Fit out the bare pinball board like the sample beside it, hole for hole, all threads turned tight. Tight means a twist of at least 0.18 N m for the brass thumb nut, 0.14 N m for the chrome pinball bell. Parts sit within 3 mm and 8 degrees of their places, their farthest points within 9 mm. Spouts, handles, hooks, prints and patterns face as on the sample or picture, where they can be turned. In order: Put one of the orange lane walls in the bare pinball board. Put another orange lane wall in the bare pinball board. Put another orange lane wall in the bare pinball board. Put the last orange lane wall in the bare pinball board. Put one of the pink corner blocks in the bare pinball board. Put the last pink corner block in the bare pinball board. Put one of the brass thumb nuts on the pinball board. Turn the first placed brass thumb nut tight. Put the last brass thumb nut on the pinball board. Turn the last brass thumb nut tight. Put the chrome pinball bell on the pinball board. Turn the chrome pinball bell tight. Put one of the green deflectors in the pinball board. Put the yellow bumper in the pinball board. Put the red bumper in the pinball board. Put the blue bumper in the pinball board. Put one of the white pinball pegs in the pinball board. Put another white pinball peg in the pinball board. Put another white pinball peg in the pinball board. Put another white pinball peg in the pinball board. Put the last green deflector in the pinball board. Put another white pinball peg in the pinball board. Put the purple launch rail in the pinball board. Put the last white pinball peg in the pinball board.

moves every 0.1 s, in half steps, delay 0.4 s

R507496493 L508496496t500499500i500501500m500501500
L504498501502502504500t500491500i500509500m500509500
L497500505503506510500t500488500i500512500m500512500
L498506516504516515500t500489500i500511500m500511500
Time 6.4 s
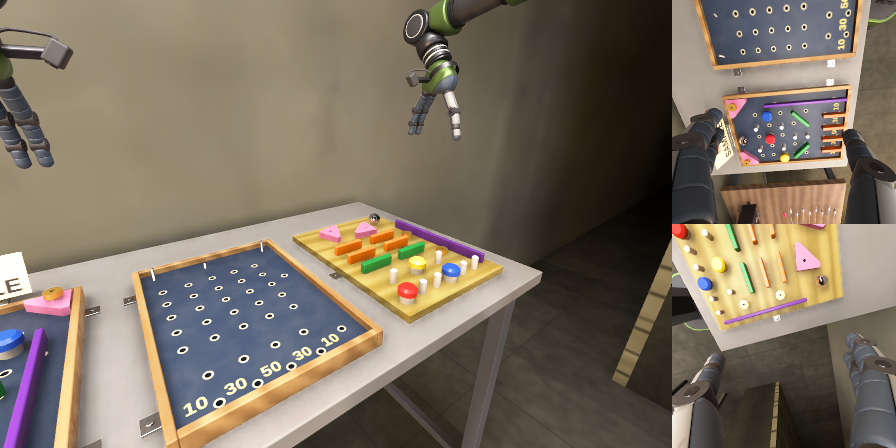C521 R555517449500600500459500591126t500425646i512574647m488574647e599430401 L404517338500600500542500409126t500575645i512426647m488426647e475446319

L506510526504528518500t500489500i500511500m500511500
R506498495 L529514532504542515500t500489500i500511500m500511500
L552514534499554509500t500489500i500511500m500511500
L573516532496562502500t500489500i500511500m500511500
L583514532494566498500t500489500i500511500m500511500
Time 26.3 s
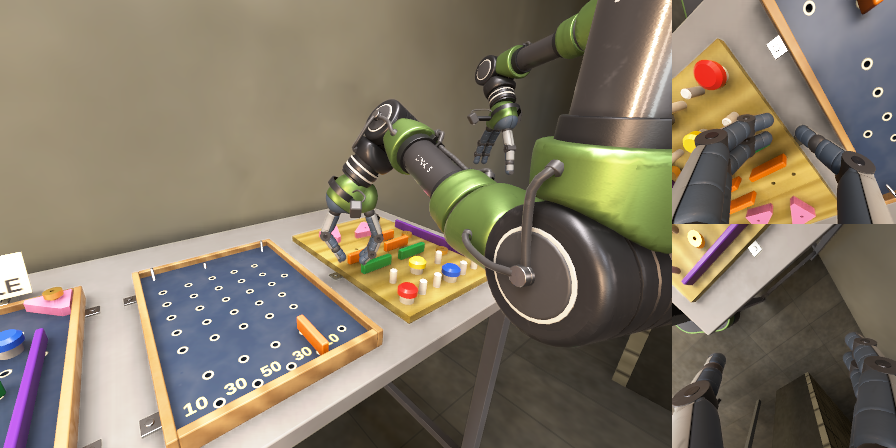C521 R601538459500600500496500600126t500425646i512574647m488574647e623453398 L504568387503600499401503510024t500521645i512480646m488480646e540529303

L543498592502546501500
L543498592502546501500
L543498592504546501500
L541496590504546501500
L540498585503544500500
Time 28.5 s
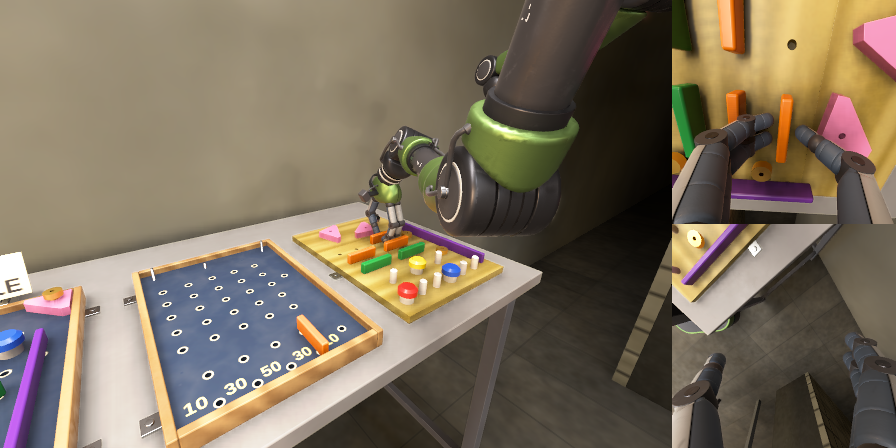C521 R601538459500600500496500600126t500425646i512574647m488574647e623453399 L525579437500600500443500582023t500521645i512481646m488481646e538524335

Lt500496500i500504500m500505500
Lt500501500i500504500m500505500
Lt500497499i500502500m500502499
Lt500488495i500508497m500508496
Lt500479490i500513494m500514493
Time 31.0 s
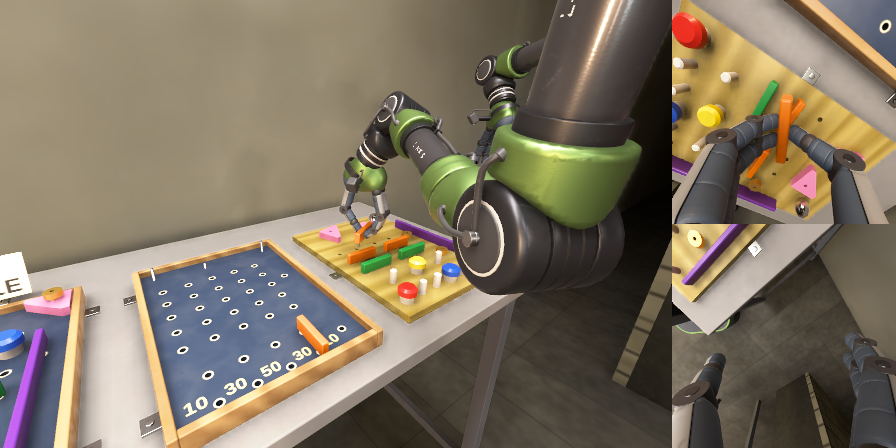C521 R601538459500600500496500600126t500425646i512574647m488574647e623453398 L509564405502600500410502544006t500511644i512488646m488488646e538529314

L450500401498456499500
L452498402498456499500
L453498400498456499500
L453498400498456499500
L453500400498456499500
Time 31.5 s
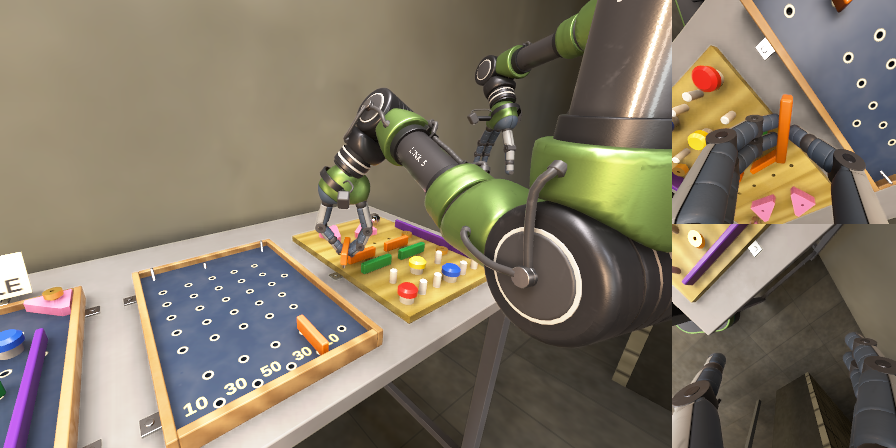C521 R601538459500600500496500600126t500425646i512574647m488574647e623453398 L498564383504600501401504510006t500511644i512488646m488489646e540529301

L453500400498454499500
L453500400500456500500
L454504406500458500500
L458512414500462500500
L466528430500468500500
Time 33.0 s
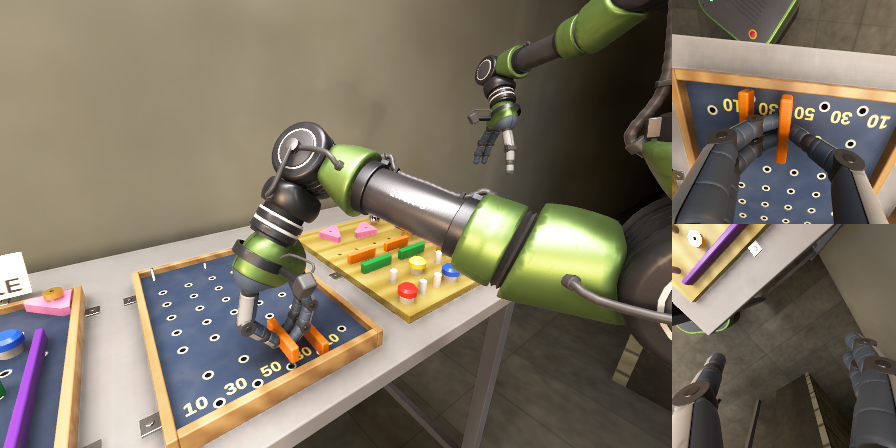C521 R601538459500600500496500600126t500425646i512574647m488574647e623453398 L476575338505600503418506443006t500512644i512488646m488489646e555527293

L500502500
L500506500500502500500
L500510500
L501512498
L501512498
L501512498
L501514498
L502516497
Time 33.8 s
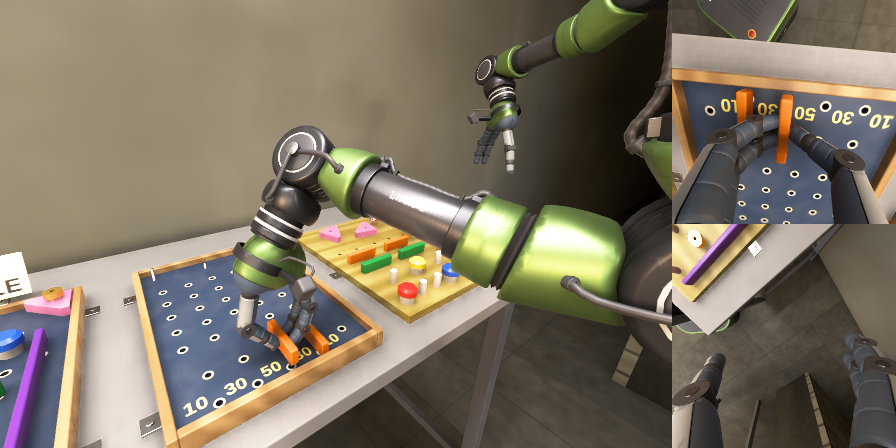C521 R601538459500600500496500600126t500425646i512574647m488574647e623453398 L476576338505600503418506443006t500512644i512488646m488489646e555527293

L502518497
L502520497
L501518498
L502520497i500518491
L502524497
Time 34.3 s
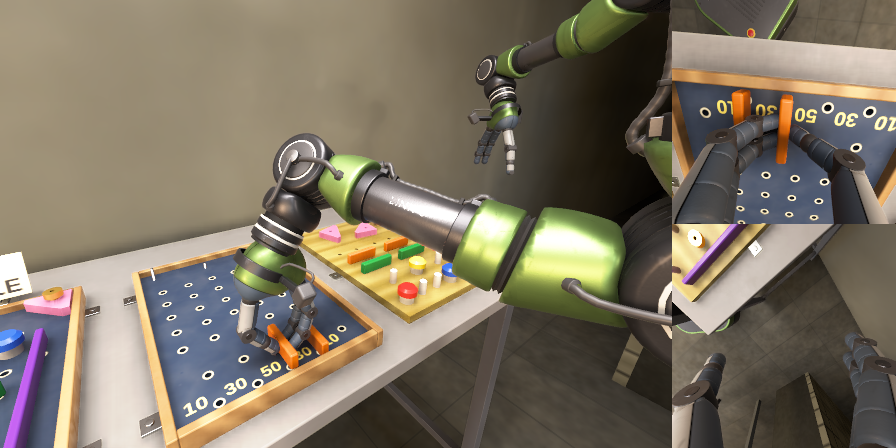C521 R601538459500600500496500600126t500425646i512574647m488574647e623453398 L476578338505600503418506444006t500512644i512489646m488489646e555527293

L502528497t500480490i500516494m500517493
L498500499500500500500
L501500498
hold
L501502498
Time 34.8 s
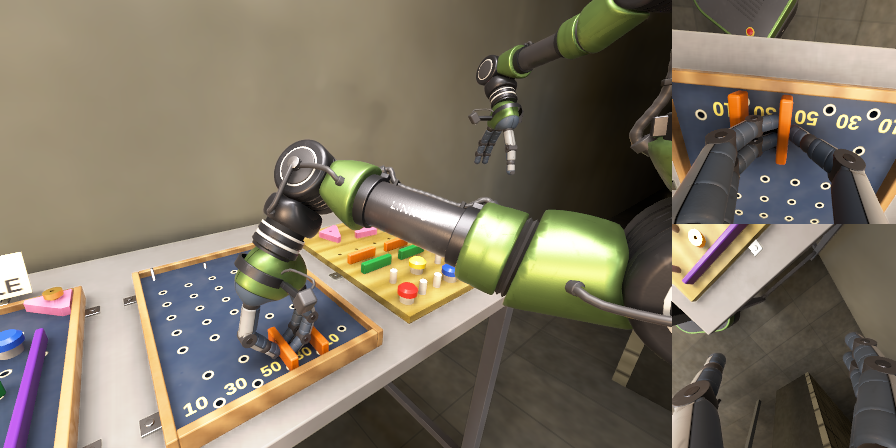C521 R601538459500600500496500600126t500425646i512574647m488574647e623453398 L475580338504600504418506444006t500511644i512489645m488489646e555527293

hold
hold
L504502498t500484492i500514494m500515494
L504500498t500494497i500505498m500506498
Lt500501500i500499500m500499500
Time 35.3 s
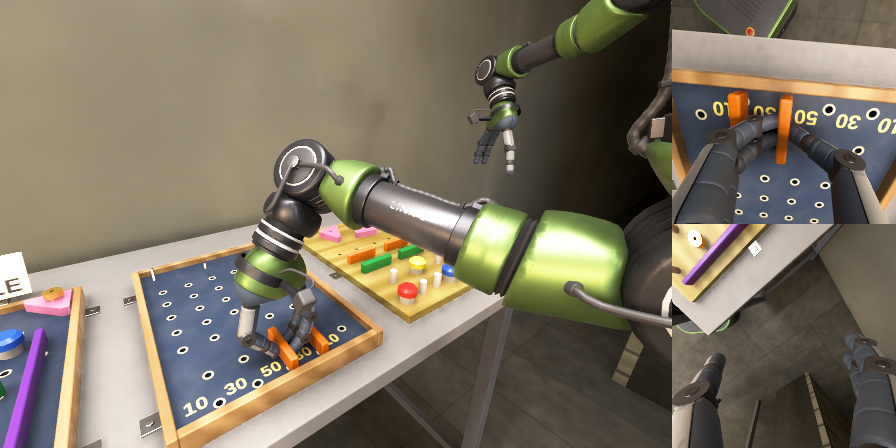C521 R601538459500600500496500600126t500425646i512574647m488574647e623453398 L475579338504600504418506444006t500511644i512488646m488488646e555527292

L501500498498500499500t500502500i500498500m500498500
Lt500502500i500497500m500496500
Lt500503500i500496500m500496500
hold
Lt500504500i500496500m500496500
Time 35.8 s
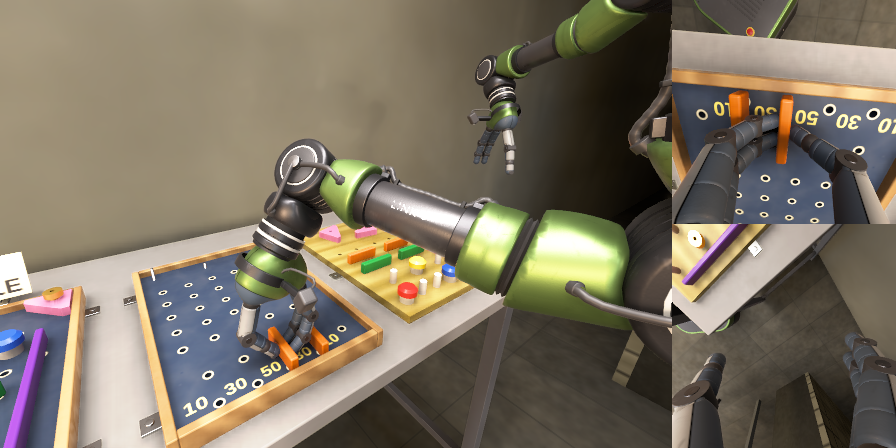C521 R601538459500600500496500600126t500425646i512574647m488574647e623453398 L476579338504600504418506444009t500513644i512487646m488487646e556527292

L502490497t500503501i500497500
L502480497t500504501i500497500m500497500
L503460500
L505444506500504500500
L515444523502512501500
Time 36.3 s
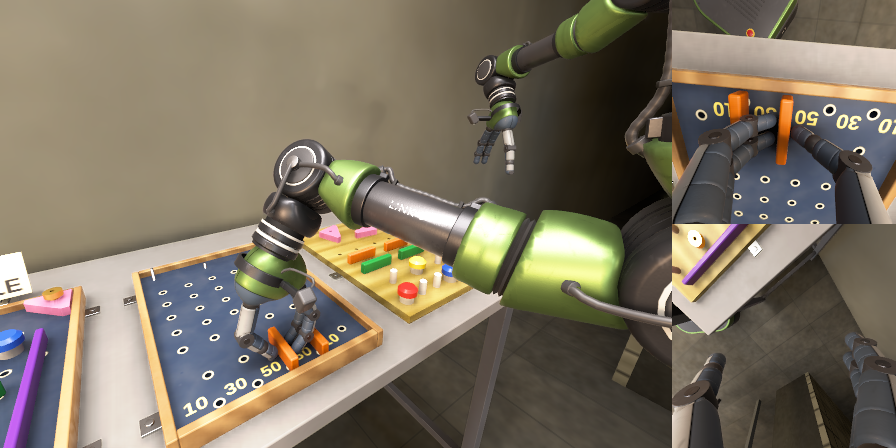C521 R601538459500600500496500600126t500425646i512574647m488574647e623453398 L476579338505600503418506444018t500517644i512483646m488482646e555527292

L528456540500522500500
L543476560500532500500
L553488577500540500500
L559496586502544501500
L560498589502546501500
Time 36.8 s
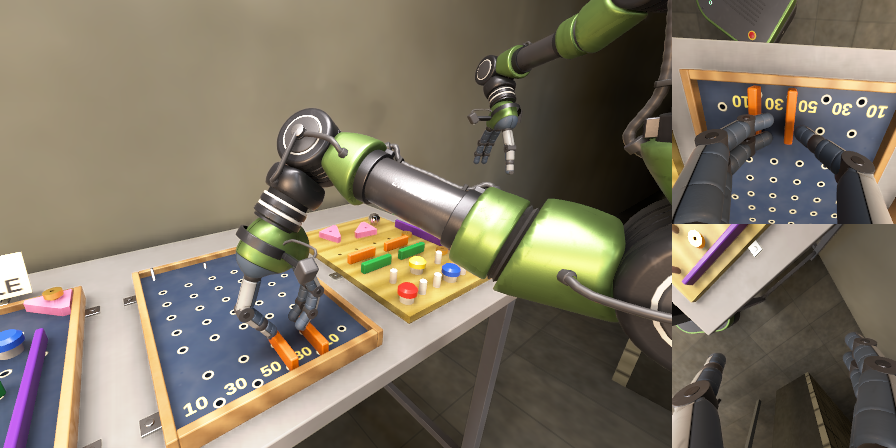C521 R601538459500600500496500600126t500425646i512574647m488574647e623453398 L476571339505600503416505446023t500520645i512480646m488480646e554527292

L560500589502546501500
L561500590500546500500
L561500590500546500500
L561498590502546501500
L560498589502546501500
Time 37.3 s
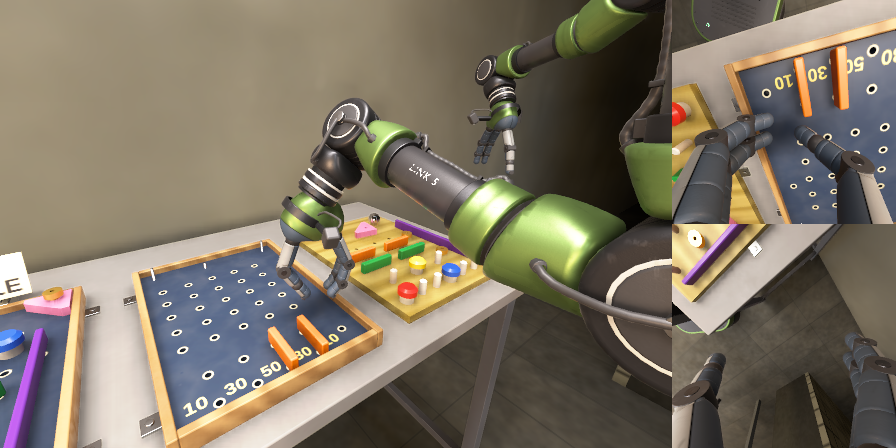C521 R601538459500600500496500600126t500425646i512574647m488574647e623453398 L489568358504600501403504476023t500520645i512480646m488480646e549527290

L560498589502546501500
L560498589502546501500
L561498590502546501500
L561498590503546500500
L560498589503548500500
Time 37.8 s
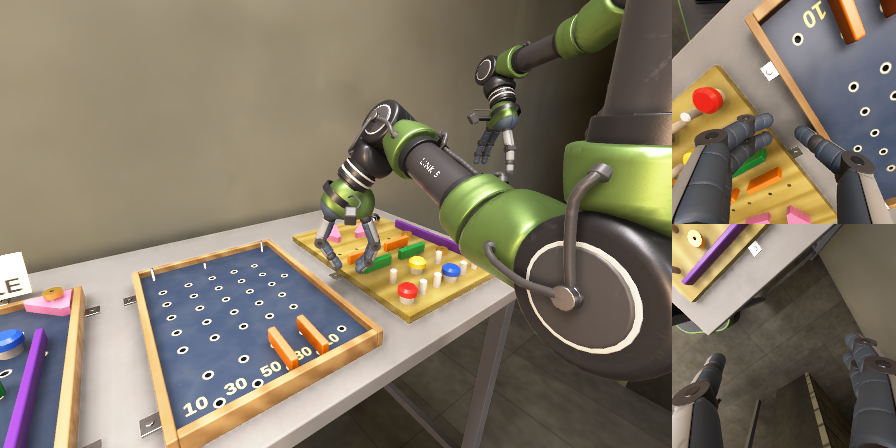C521 R601538459500600500496500600126t500425646i512574647m488574647e623453398 L502568379503600499401503511023t500520645i512480646m488480646e542528295

L560498589503546500500
L560498589502546501500
L560498589502546501500
L560498589502546501500
L558498585503544500500
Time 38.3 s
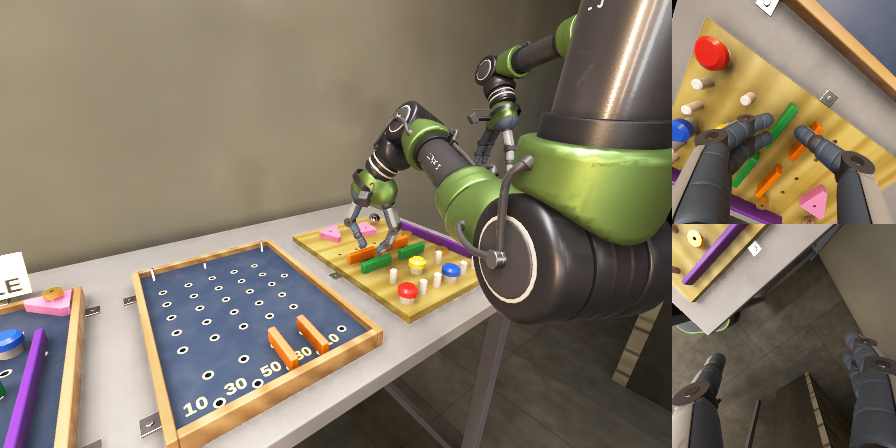C521 R601538459500600500496500600126t500425646i512574647m488574647e623453398 L515568399501600499411502546023t500520645i512480646m488480646e539529306

L553500577503540500500
L542508559503532500500
L528522540503522500500
L516542519503512500500
L505556506
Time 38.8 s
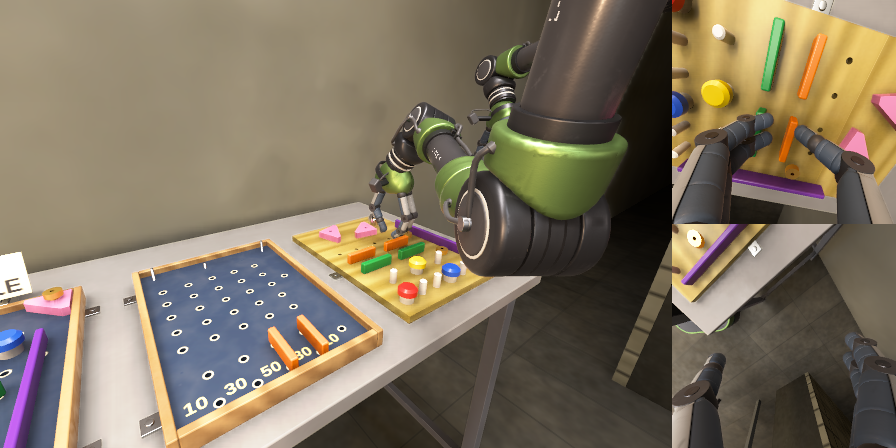C521 R601538459500600500496500600126t500425646i512574647m488574647e623453398 L528568419500600499433501574023t500520645i512480646m488480646e539528320

L501552498
L500536497
L501516498
hold
hold
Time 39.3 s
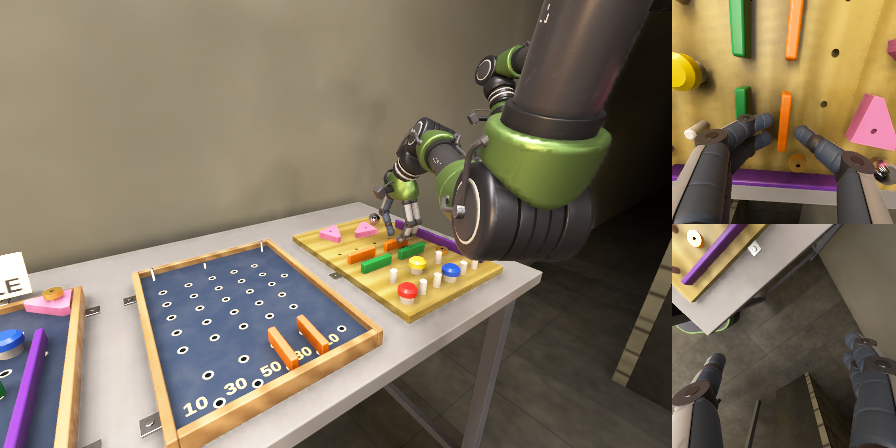C521 R601538459500600500496500600126t500425646i512574647m488574647e623452399 L532576427500600500443500582023t500520645i512480646m488480646e540527326

hold
Lt500496500i500504500m500505500
L501500498
hold
Lt500496500i500504500m500505500
Li500504500m500505500
Lt500496500i500504500m500505500
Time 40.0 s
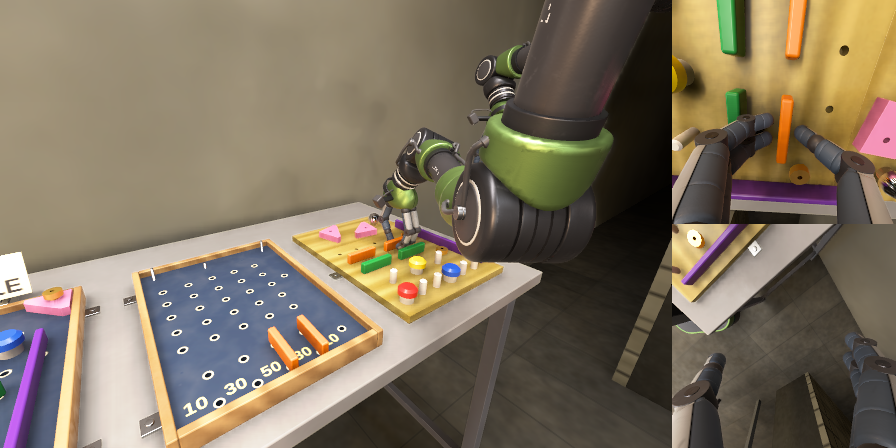C521 R601538459500600500496500600126t500425646i512574647m488574647e623453399 L532579427500600500443500582022t500520645i512481646m488481646e540527325

Lt500496500i500504500m500505500
Lt500501501i500504501m500500499
Lt500496498i500503499m500504498
Lt500488494i500509496m500511495
Lt500479489i500514493m500517493
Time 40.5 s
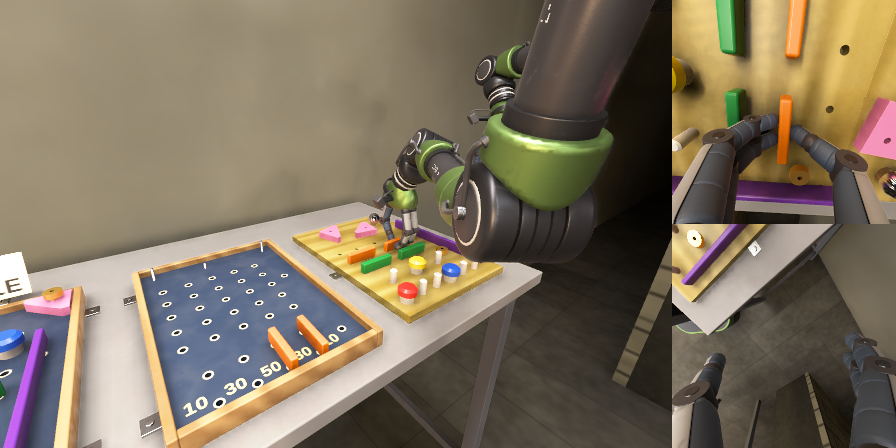C521 R601538459500600500496500600126t500425646i512574647m488574647e623453399 L532580427500600500443500582010t500514645i512486646m488487647e540527325

Lt500479489i500516492m500518492
L500494497
L500488497m500518492
L500472497
L500450497
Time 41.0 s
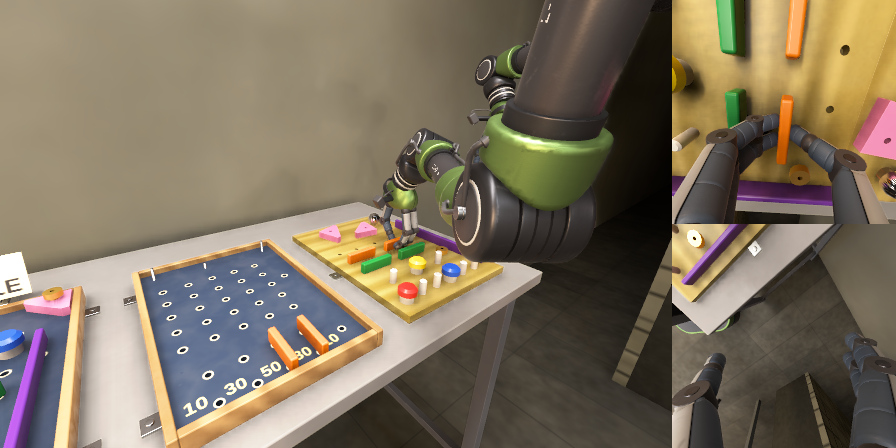C521 R601538459500600500496500600126t500425646i512574647m488574647e623453399 L532580427500600500443500582007t500512644i512489646m488489646e540527325

L495434489500496500500
L485428477500488500500
L471438455500480500500
L454458433498470499500
L444478416498462499500
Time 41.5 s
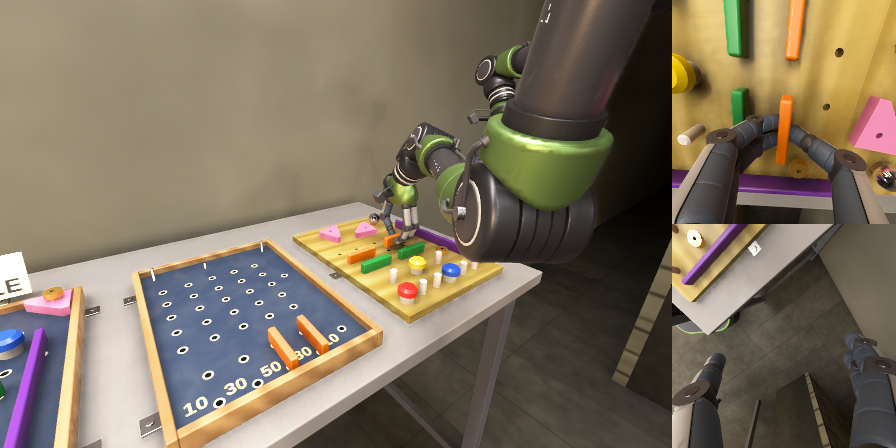C521 R601538459500600500496500600126t500425646i512574647m488574647e623453399 L532576426500600500443500582006t500512644i512489646m488489646e540527325

L437492409498456499500
L435498405498456499500
L433500404497456500500
L436500403497456500500
L436498403498454499500
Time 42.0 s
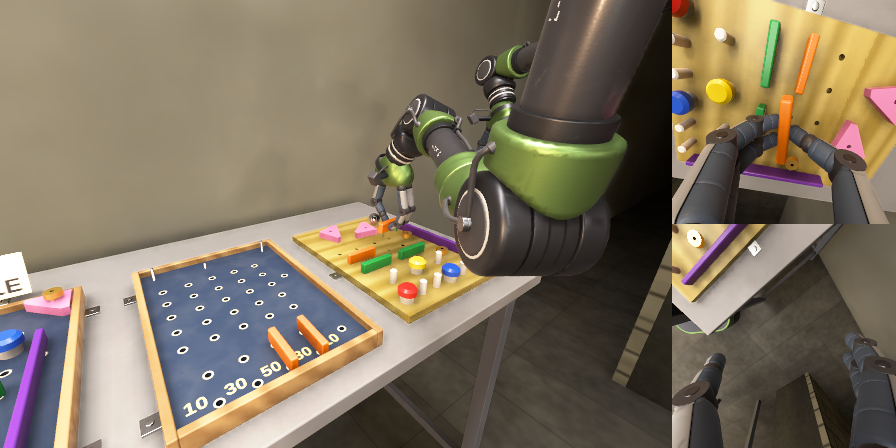C521 R601538459500600500496500600126t500425646i512574647m488574647e623453399 L525564416501600500430500571006t500512644i512489646m488489646e539528319

L435498405498454499500
L433498404498456499500
L433500404498456499500
L436500403498456499500
L436500403498456499500
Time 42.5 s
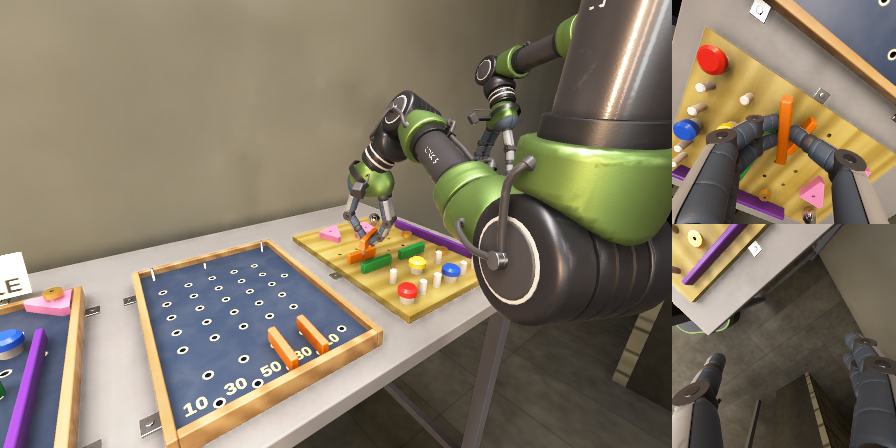C521 R601538459500600500496500600126t500425646i512574647m488574647e623453398 L510564395502600500410502543006t500512644i512489646m488489646e539529304

L436498403498456499500
L435498405498456499500
L435498405498454499500
L435500405498454499500
L435500405500456500500
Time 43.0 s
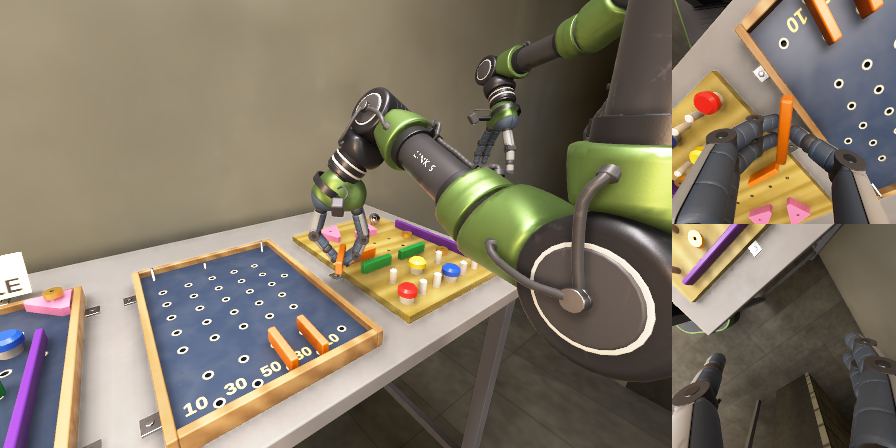C521 R601538459500600500496500600126t500425646i512574647m488574647e623453398 L496564374504600500401504510006t500512644i512489646m488489646e544528294

L435500405499456502500
L434498402499456502500
L438504407498458499500
L444514416498462499500t500481491i500516492
L455530436498470499500
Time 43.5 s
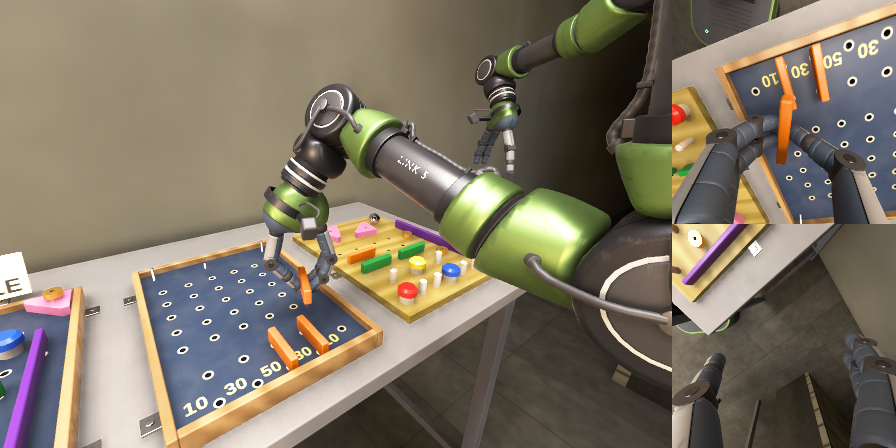C521 R601538459500600500496500600126t500425646i512574647m488574647e623453398 L481564353506600502403506475006t500512644i512489646m488489646e550527292

L471548458499480502500
L485552477499490502500
L495542489
L500524497
hold
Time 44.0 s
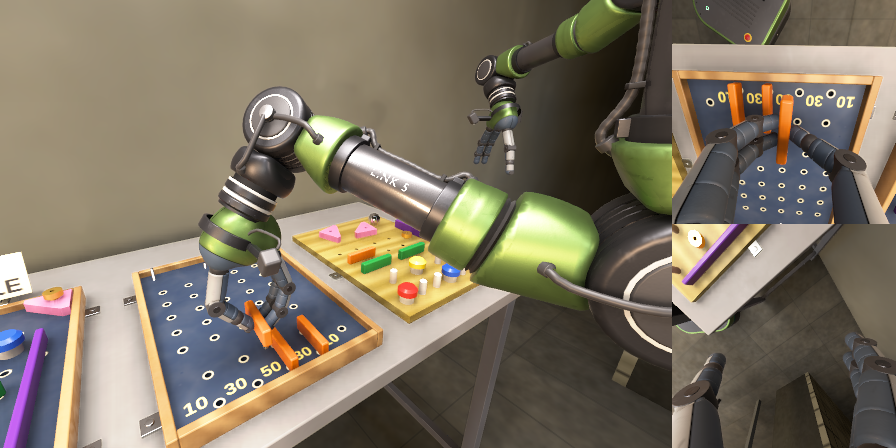C521 R601538459500600500496500600126t500425646i512574647m488574647e623453398 L469566335506600504414507449006t500512644i512489646m488489646e552528297

hold
hold
hold
L502502497500500503500
L504506498
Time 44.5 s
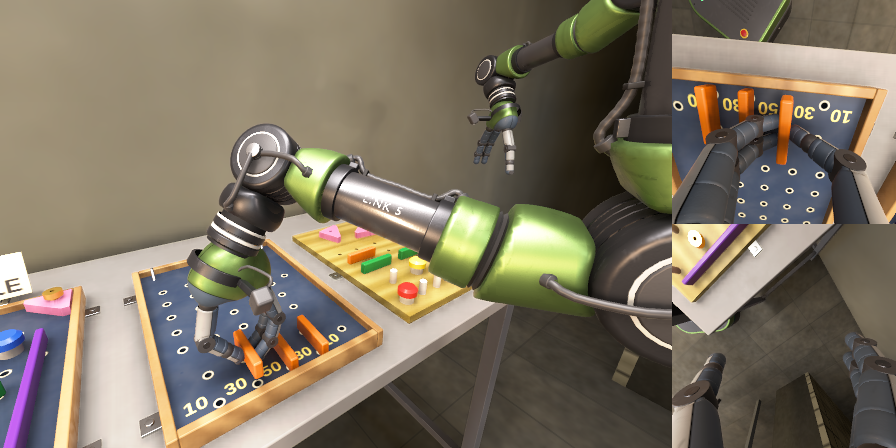C521 R601538459500600500496500600126t500425646i512574647m488574647e623453398 L466575331505600503418506443006t500512644i512489646m488489646e553528298

L504508498500500503500
L501510498
L501512498
L501512498
L501512498
L502512497
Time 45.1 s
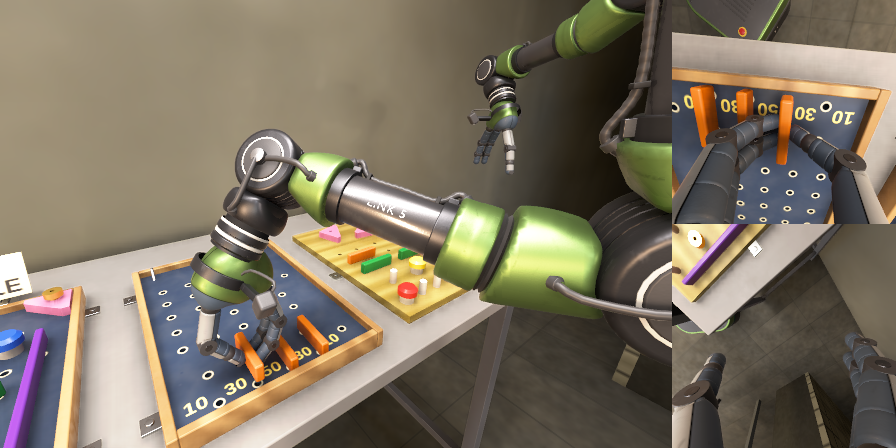C521 R601538459500600500496500600126t500425646i512574647m488574647e623453398 L466576331504600503418505443006t500512644i512489646m488489646e553528297

L502516497
L502518497500500500500
L502520497
L502520497
L502520497
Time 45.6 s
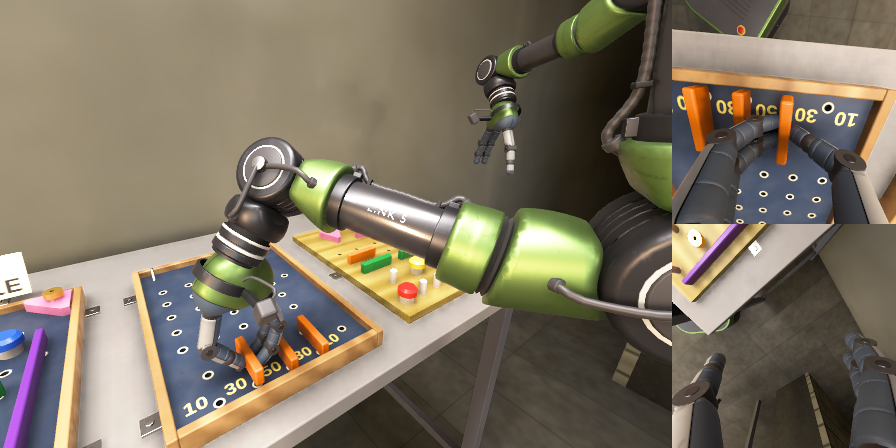C521 R601538459500600500496500600126t500425646i512574647m488574647e623453398 L466578331503600504418505443006t500512644i512489645m488489646e554527297

L502522497
L502526497
L502530497
L501500498
hold
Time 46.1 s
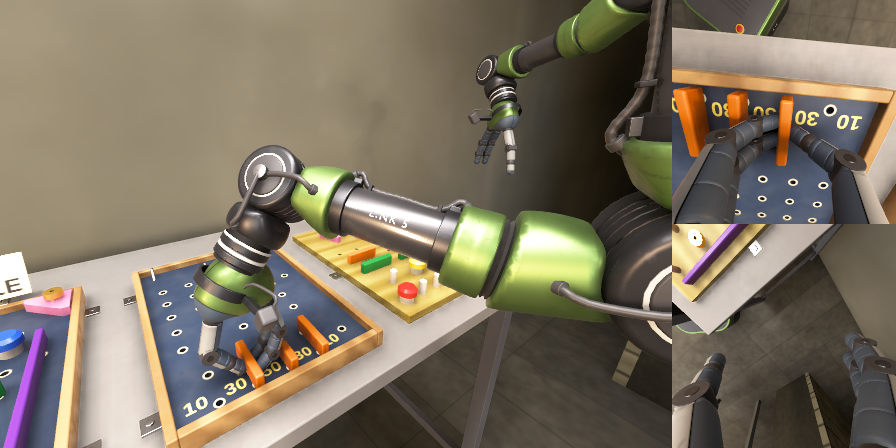C521 R601538459500600500496500600126t500425646i512574647m488574647e623453398 L466580331503600504418504443006t500512644i512489645m488489646e554527297

hold
hold
hold
hold
L502500497t500489495i500509497m500510496
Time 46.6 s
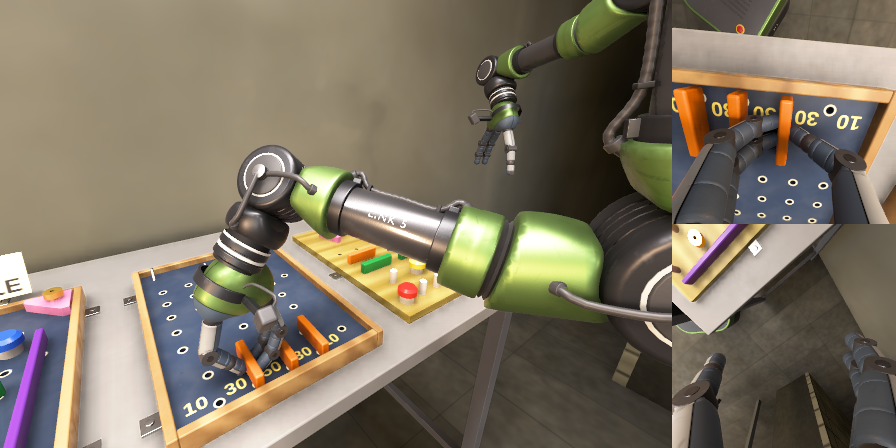C521 R601539459500600500496500600126t500425646i512574647m488574647e623453398 L466580331503600504418505443006t500511643i512488645m488489646e554528297

Lt500499500i500501500m500501500
Lt500501500i500499500m500499500
Lt500503500i500498500m500498500
Lt500503500i500497500m500497500
hold
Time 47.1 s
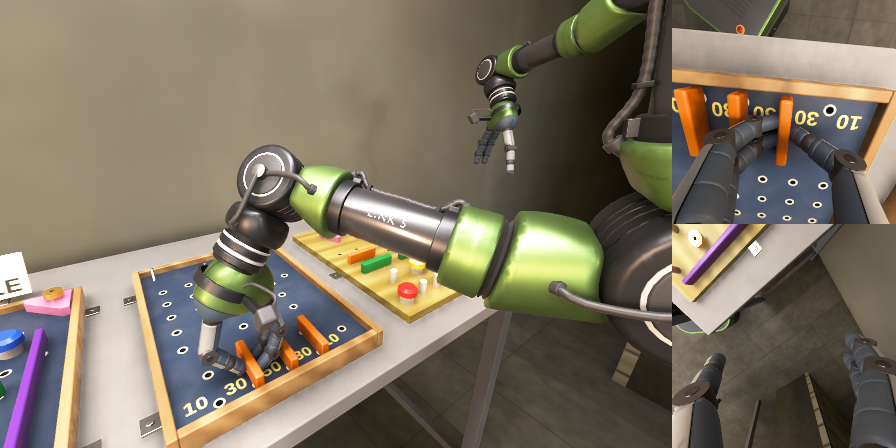C521 R601538459500600500496500600126t500425646i512574647m488574647e623453398 L466580331503600504418505443007t500512644i512488645m488488646e554528297

Lt500502500
L501496498t500503500i500497500m500495500
L501490498t500504501i500497500
L503480500t500504501i500497501
L504460501500502500500i500497501
L507444505500504500500t500502501
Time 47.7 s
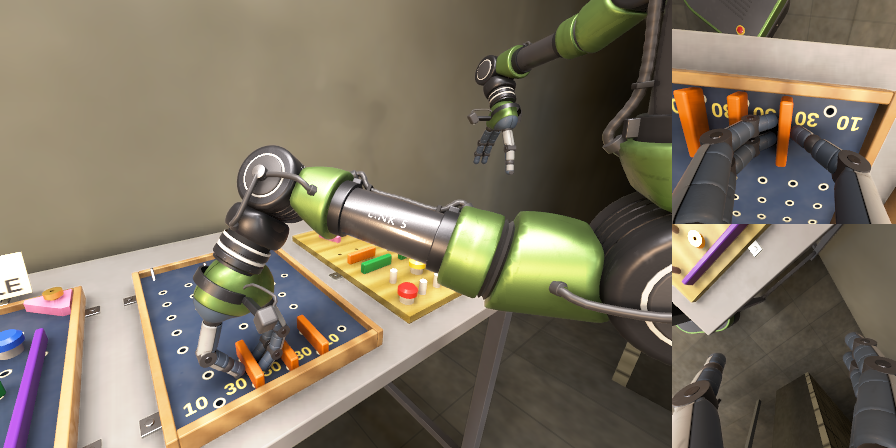C521 R601538459500600500496500600126t500425646i512574647m488574647e623453398 L466580331503600503418505443014t500516644i512484646m488485647e554527297

L513442519500512500500
L521454537500522500500
L532472555500532500500
L542486569500540500500
L546496577499544502500
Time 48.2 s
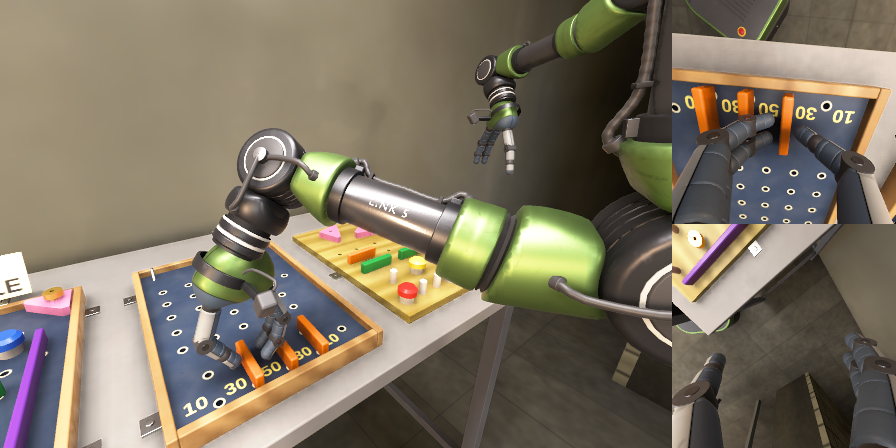C521 R601538459500600500496500600126t500425646i512574647m488574647e623453398 L466574331503600503417505444023t500520645i512481647m488480647e554527297

L547498580500546503500
L547500580502546501500
L548498581502546501500
L548500581500546500500
L547498580502546501500
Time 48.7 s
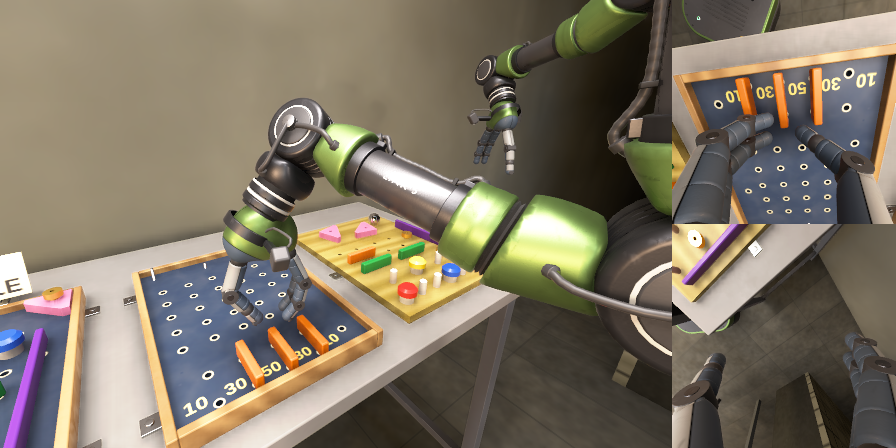C521 R601538459500600500496500600126t500425646i512574647m488574647e623453398 L473568344503600502406504466024t500521645i512480647m488480647e552527294

L547498580502546501500
L547498580503546500500
L547498580500546500500
L547500580500546500500
L547498582502546501500
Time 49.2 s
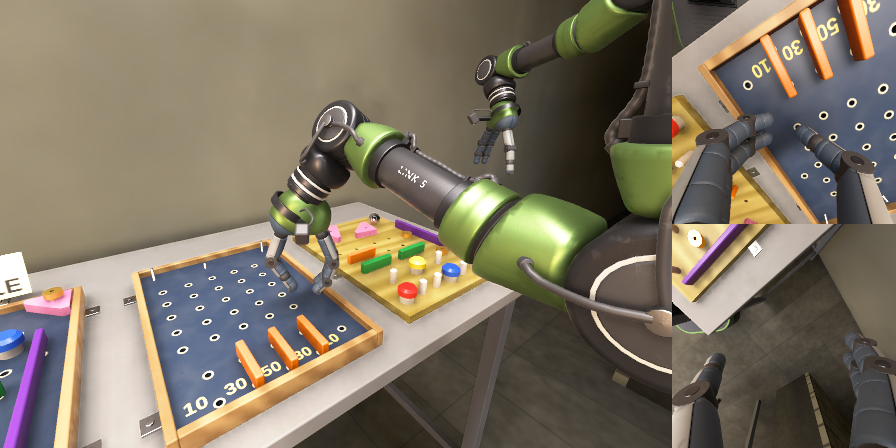C521 R601538459500600500496500600126t500425646i512574647m488574647e623453398 L483568362502600500400502501024t500521645i512480647m488480647e548528292

L548498581503546500500
L547498580503546500500
L548498578502546501500
L547498580502546501500
L547498580502546501500
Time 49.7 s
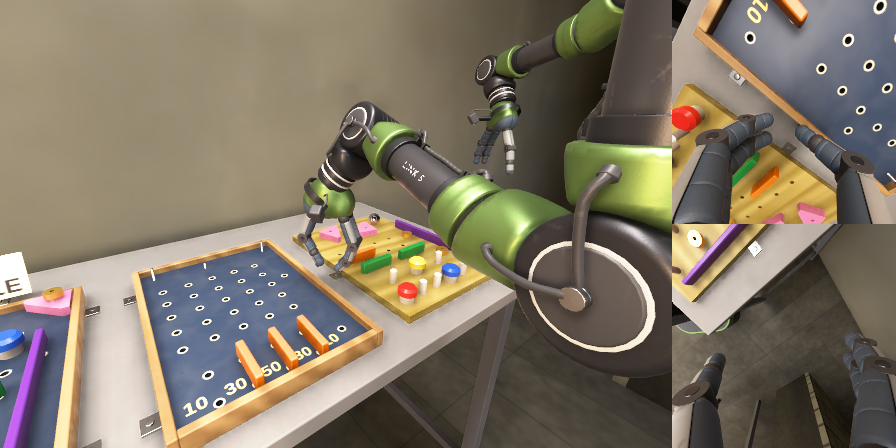C521 R601538459500600500496500600126t500425646i512574647m488574647e623453398 L493568381501600499407502536024t500521645i512480647m488480647e543529297

L545498576503544500500
L541500571503542500500
L531508554503532500500
L522522535502522501500
L513542516
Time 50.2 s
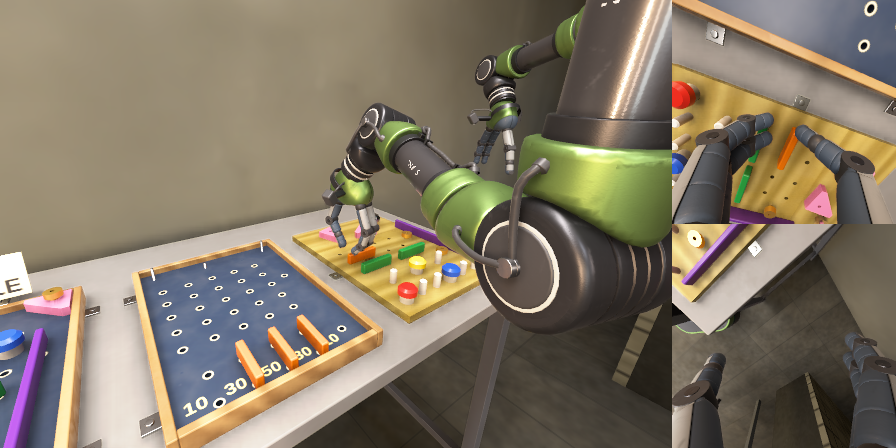C521 R601538459500600500496500600126t500425646i512574647m488574647e623453398 L503568399500600499425501566024t500521645i512480647m488480647e539529306

L507556505
L503552500
L501536498
L501518498
hold
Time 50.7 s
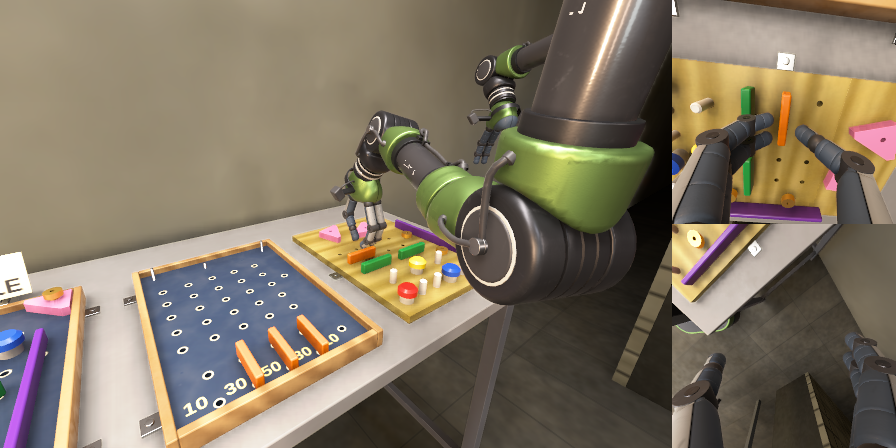C521 R601538459500600500496500600126t500425646i512574647m488574647e623453399 L509571411500600500442500581024t500521645i512480647m488480647e537529312

hold
hold
Lt500496500i500504500m500504500
Lt500495500i500505500m500505500
Lt500495500i500505500m500505500
